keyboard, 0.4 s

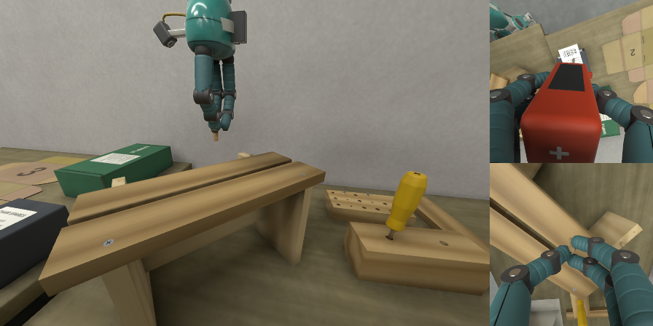R -43 41 279, 0 100 3, 21 -3 98, 0, tips 0 -9 145, 12 8 147, -12 2 145. L -446 -134 167, 4 100 -4, -83 5 55, 34, tips 0 24 143, 12 -28 147, -12 -28 146. Base. Head 0 22. Camera 1069, 0 38 93, 100 0 0

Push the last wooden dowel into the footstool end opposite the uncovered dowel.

R> a88 f16 s29 i1 L> x15
